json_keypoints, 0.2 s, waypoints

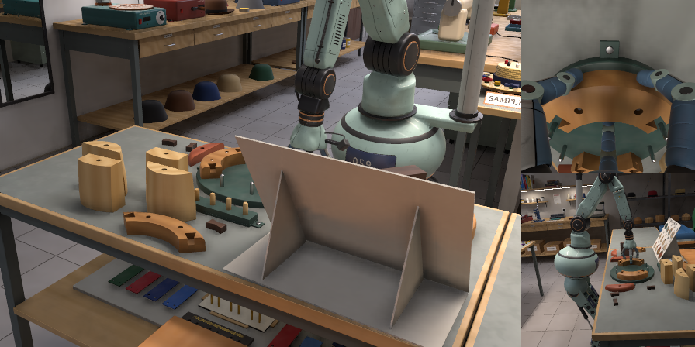R 321 -83 44, 0 -5 -100, 87 -49 3, 69, tips 0 -42 146, 37 26 147, -36 21 149. Base. Camera 1464 436 591, -80 -45 -39, -50 87 2
{"arm": {"points": [321.2, -76.8, 163.5, 282.4, -60.8, 42.5, 360.3, -104.8, 44.8], "thumb": [0.0, -41.7, 146.5], "index": [36.5, 25.5, 146.8], "middle": [-36.1, 21.5, 149.3]}, "base": [0.0, 0.0, 0.000]}

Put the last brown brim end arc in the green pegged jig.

{"arm": {"points": [321.2, -76.6, 160.5, 289.0, -64.6, 39.7, 353.8, -101.1, 41.6], "thumb": [0.0, -30.7, 144.3], "index": [23.2, 21.4, 144.6], "middle": [-17.9, 10.1, 144.6]}, "base": [0.0, -0.1, 0.000]}
